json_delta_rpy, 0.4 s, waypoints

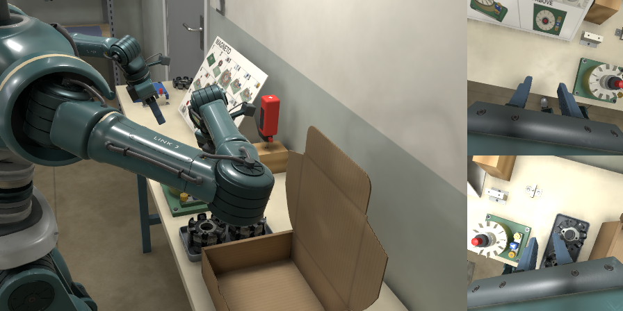R 419 -180 151, 35 10 -93, 25 -97 0, 28. L 416 177 152, 35 -9 -93, -26 -97 0, 47. Base. Camera -123 -945 720, 51 71 -49, 82 -57 3

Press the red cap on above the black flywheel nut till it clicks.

{"done": true}
